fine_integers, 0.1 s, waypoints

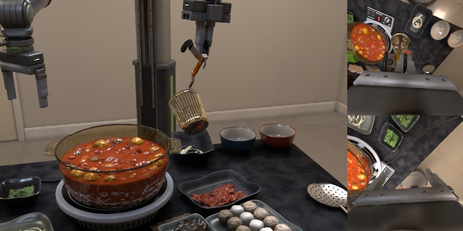R 602 113 226, 0 0 -100, 0 -100 0, 110. L 349 473 338, 12 -5 -99, -86 49 -13, 8. Camera 1238 960 546, -79 -51 -35, -54 84 -1
60229,11268,22648,31392,-22,-54,11000,34906,47281,33814,-15352,26444,-1517,766

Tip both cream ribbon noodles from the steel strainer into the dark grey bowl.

60182,11335,22655,31402,-12,-22,11000,37410,48924,35814,-18470,25873,-2780,3
